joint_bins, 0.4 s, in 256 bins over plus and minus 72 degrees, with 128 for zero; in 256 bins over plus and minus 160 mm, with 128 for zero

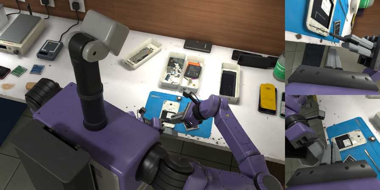R joints 54 55 113 115 84 74 -75, 409 -61 72, -15 69 -71, 98 22 0, 7. L joints 8 27 120 129 -16 58 93, 370 -87 33, 57 -67 -47, 23 -42 88, 0. Torso joints 614. Base. Camera -346 -445 1165, 54 39 -75, 58 -81 0

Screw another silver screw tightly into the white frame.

128 128 128 128 128 128 128 0 128 128 128 128 128 128 128 0 128 128 128 128
